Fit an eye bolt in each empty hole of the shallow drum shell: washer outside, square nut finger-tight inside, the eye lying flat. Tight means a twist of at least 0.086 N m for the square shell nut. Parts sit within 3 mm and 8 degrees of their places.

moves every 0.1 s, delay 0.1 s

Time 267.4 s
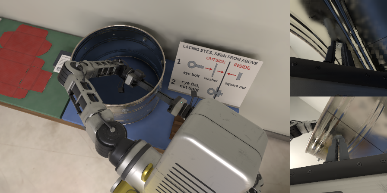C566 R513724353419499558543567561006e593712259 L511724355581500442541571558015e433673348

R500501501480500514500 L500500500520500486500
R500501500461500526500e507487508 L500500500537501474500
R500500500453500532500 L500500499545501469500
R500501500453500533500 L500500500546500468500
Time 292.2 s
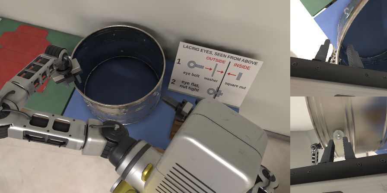C566 R519724348419500558500600500022e602706256 L422712358500600500588500548043e405633293

R484500510
R491500506
hold
hold
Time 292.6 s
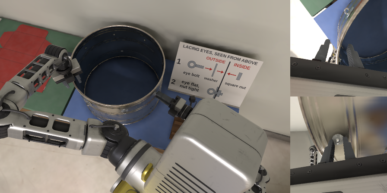C566 R513725352419500558500600500022e596707261 L422712358500600500588500548043e405633293

R500500500
hold
R500500500500500500478 L500500500500500500460
L500500500500500500460
L500500500500500500474
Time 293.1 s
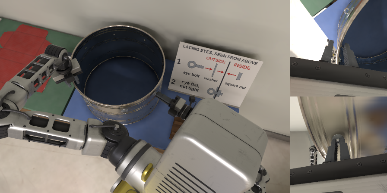C566 R513724352419500558500600500006e596707261 L422712359500600500588500548011e405633293

R500501500
R499501499 L498500501
R496501494500501500500 L496500506500505500500
R491501487 L493500513500509500500
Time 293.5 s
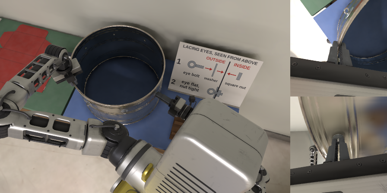C566 R513724352419500559500600500006e596707261 L422712359500600500587500549007e405633293

R484501480500500500500 L490500522500515500500
R479501474500500500500 L489500530501519500500
R475501473 L491500533501520500500
R472501473500499500500 L492499533501520500500
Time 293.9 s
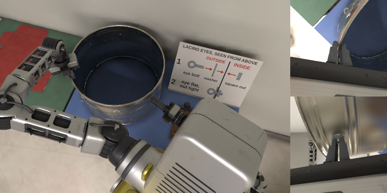C566 R505724344421500562500600500006e595712256 L418712368500600499595501531007e404636300

R470501476500499500500 L495499533501520500500
R469501477500500500500 L497498533501520500500
R467501479 L500498534501520500500
R465501481500499500500 L502498534501520500500
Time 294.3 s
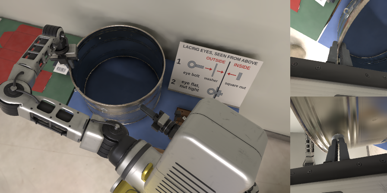C566 R494724335423500564500600500006e590719252 L416712382500600499600500505008e406642311

R463501483500498500500 L505498533501520500500
R464501486499499500500 L507498531501520499500
R470501490 L508498524501517499500
R477501493 L507498517501512499500
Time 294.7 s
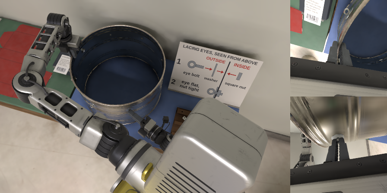C566 R479724330425500566500600500006e577727249 L417712397499600500597501477008e411652326

R485501495 L505498509
L504498503500504499500
hold
hold
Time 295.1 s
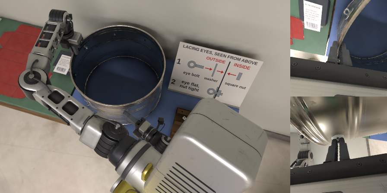C566 R476724329424500565500600500006e575727249 L418712400500600500596500473007e412654328

R497501499500499500515 L502498498500503499535
R497501499500499500514
L501498498500502500500
L500500500
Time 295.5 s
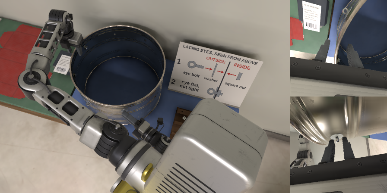C566 R476725329423500564500600500020e575727249 L419712400500600500596500471042e412654328

L500500500
R502500497 L500494500
R504499493 L500487500
R507497490504499498500 L503479499500501500500
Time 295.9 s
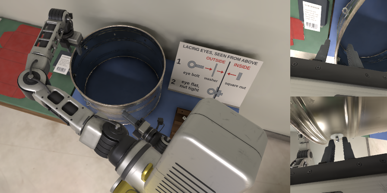C566 R476725328423500564500600500020e575727249 L419710400500600500595500470042e412653328

R510495490510497496500 L508475496501503500500e498499498
R511491495519493492500 L519478492502507499500e495498491
R510489500528489488500 L531484487502512498500
R510493502532485484500 L542492482503516497500
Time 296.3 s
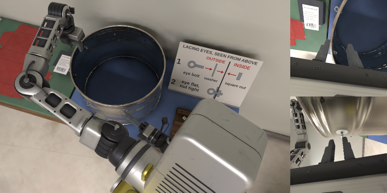C566 R480721325418494557509597522020e581725248 L425700397501600502593500463042e411653326

R512500502533483480500 L550499479504519497500
R515509501532481476500e523461531 L554501478505520497500
R518518500528481473500 L554502478505521497500
R524526501523481471500 L554502477505521497500
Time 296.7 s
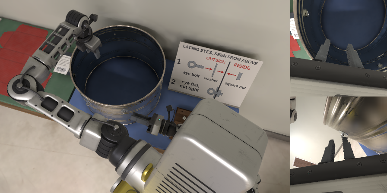C566 R486723325405502532524569568020e591713259 L447699388506599508578500438042e408650321

R529531503519482470500 L554501477505520497500
R536532506515484469500 L555501478506520498500
R542532508512486469500 L555502478506520498500
R549530511508488469500 L554502477506520498500
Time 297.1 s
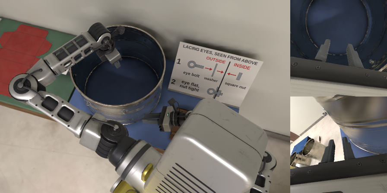C566 R500737327409541512528535590020e597693270 L470700377512598514555505417042e408651322

R553527512506490470500 L554502477506520499500
R556522513504492470500 L554501478507520499500
R559517513502494470500 L554501478507520499500
R561511512501496471500e491462510 L554501477508520500500
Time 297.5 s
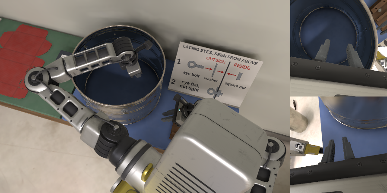C566 R524748332436576505525515596020e597674276 L494701367519596519528514405042e415658333

R562506512500497472500e490464507 L554501477508520500500e543532538
R563500511499499473500e493474504 L554501477508519500500e550527535
R562496509499501474500e498485500 L553501477508519501500e555524531
R557497507498502477500e499495500 L550502479508518501500e557520524
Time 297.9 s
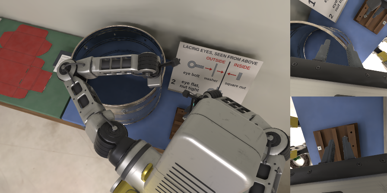C566 R552749337472596503527505596020e594660279 L517701356525594524498526403042e433672349

R549500506498502480500e500503501 L545501481508516501500
R534509504499501486500e501513501 L533500486506512501500
R519518502499500492500 L521500491503507500500
R508518501499500496500 L510500495501503500500
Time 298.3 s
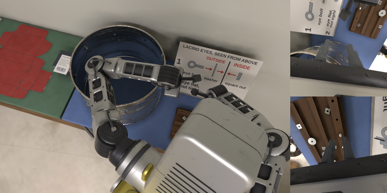C566 R571751339498600501529500596020e595661279 L535701349529591528478535409042e455679357

R501514500e498514501
R499508500 L500500500
hold
hold
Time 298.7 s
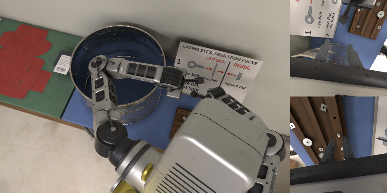C566 R572756339500600500529500596020e594666279 L536702348529591528476536410042e459679357

hold
Le496493501
Le493482502
Le492475502
L500500500e492473501
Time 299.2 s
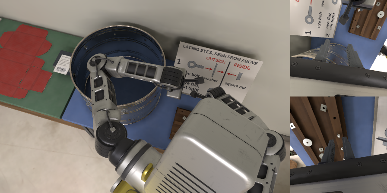C566 R572756339500600500529500596020e594666279 L536702348529591528476536410042e457675358

Le493473500
L500500500500501500500e493476500
Le493478498
Le495476498
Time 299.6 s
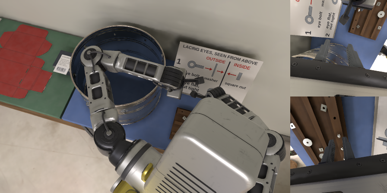C566 R572756339500600500529500596020e593666280 L536702348529591528476536410042e454664358

Le495472497
Le497474496
Le497477496
Le499475495
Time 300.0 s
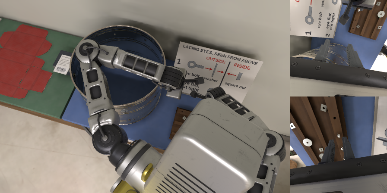C566 R572756339500600500529500596020e594666279 L536702348529591528476536410042e452654357

Le499477495
Le500476494
Le501474492
Le502473491
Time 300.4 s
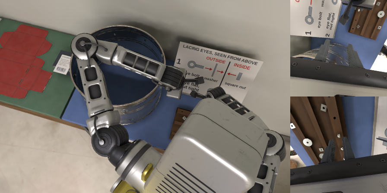C566 R572756339500600500529500596020e594666279 L536702348529591528476536410042e452643355

Le503473490
Le504472489
Le505471487
Le507471485
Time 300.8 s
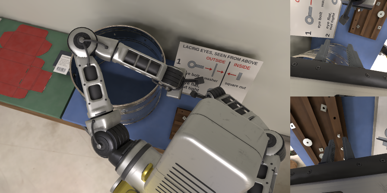C566 R572756339500600500529500596020e594666279 L536702348529591528476536410042e453631350

Le506479488
hold
hold
R501508500
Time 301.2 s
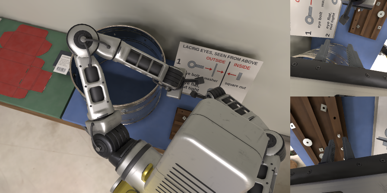C566 R572756339500600500529500596020e594666279 L536702348529591528476535410042e455622345

R501516500
R501521499e499519498
R501522499e499521497
R501518500
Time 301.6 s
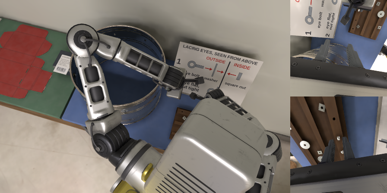C566 R572763339500600500529500596020e593674279 L536702348529591528476535410042e455622346

R500510500
R500504500
hold
hold
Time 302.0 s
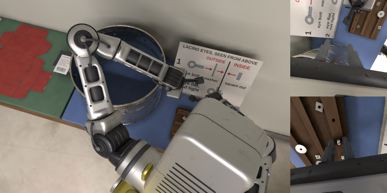C566 R573767339500600500529500596020e592676279 L536702348529591528476535410042e455622346

R500500500500500500480
hold
hold
hold
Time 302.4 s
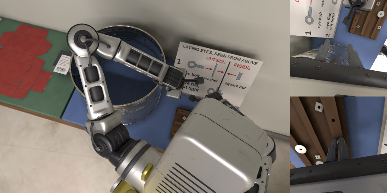C566 R573767339500600500529500596006e592676279 L536702348529591528476535410042e455622346

hold
R500497500
R500493500501500500500
R500486501503501503500
R499480502506502507500
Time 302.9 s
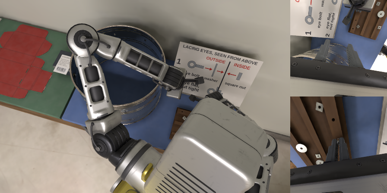C566 R572765339499600501529499596006e593675279 L536702348529591528476535410042e455622346

R497472503511504512500
R496467502515506516500
R499467499517507520500
R503471494519506522500
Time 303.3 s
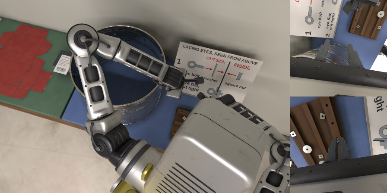C566 R571752340481596520537488592006e605667271 L536702348529591528476535410042e455622346

R508476487519506524500
R511481480518506524500 L501501499
R514484476518505524500 L504506495500499500500e508504505
R516485474517505525500 L509513490498498501500e517509510
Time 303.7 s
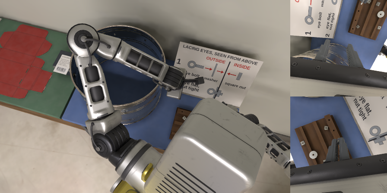C566 R575742333454575548552478583006e623671248 L536702348529591528476535410042e456622346

R518486473517504525500 L516524481496497503500e532516516
R519486473517504525500 L523532474495496504500e546523519
R520486472517503526500 L527538469493496504500e557521513
R520485471517502526500 L528541466493495504500e563518505
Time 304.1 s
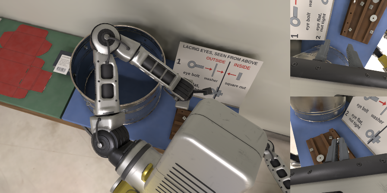C566 R583735321437539567565480573006e627691218 L544714338523594523479528406042e469629352

R520484471517501526500 L529542465493495505500e564520499
R520484470517501526500 L529542465493495505500
R520484470517500527500 L529541466493495504500
R521483470517499527500 L527541467493495504500
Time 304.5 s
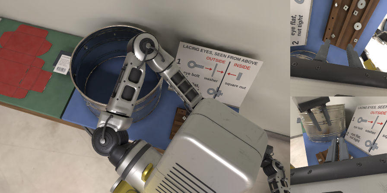C566 R592728308432496573573488568006e618705202 L557732323514598515485517403042e497638352

R520484471516498525500 L523541472493495505500
R519487473515498522500 L517540478493495505500
R514491480511499517500 L510538487494495505500e519530492
R508494487507499511500 L503534494495496504500e512526494
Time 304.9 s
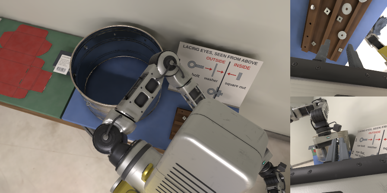C566 R600721296438458566574498568006e612712199 L566750311505600505492506400042e515654346

R503497493504499506500 L501525498496497503500e506520497
R501500498 L499516499497498502500e502513499
L499508500
hold
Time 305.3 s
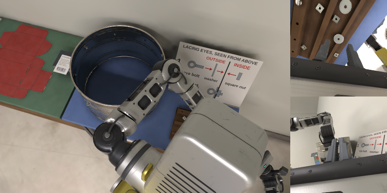C566 R602720294441450563573500568006e610714199 L566760310500600500496500400042e518663344

hold
hold
L500507500
L500516500
R500500500 L499522499
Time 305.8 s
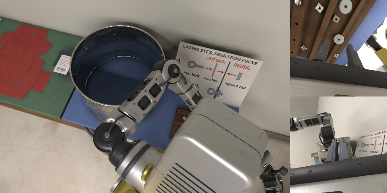C566 R602720294441450563573500568006e610714200 L566761310501600500496500400042e518664344

L499522500
L499517500
L499510500
L500504500
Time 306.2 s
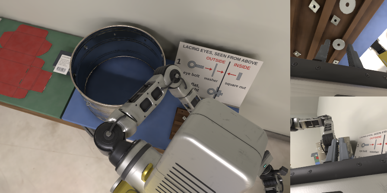C566 R602720294441450563573500568006e610714200 L566770310500600500496500400042e520671343

hold
hold
L500500500500500500460
L500500500500500500460
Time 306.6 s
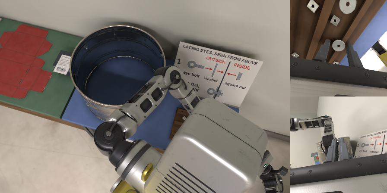C566 R602720294441450563573500568006e610714200 L565771310500600500496500400034e520671343

L500500500500500500466
hold
hold
L500496500499500500500
R499500501 L500491499498501499500
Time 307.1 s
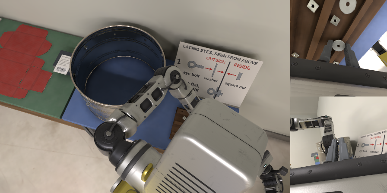C566 R602720294441450563573500568006e610714200 L565771310500600500496500400030e520671343

R493500506 L501480499496505495500
R486500514 L503469498492510490500
R477499524e497506513 L506458500488515484500
R471499529 L508451502485518480500
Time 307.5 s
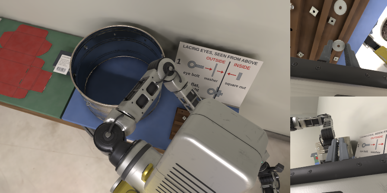C566 R597720298441450563573500568006e609715201 L566761309511599490485492401030e514666348

R475500525 L511448506484520476500
R483500518 L513447509485520474500
R491500509 L515446510486519472500
L515446511487518470500
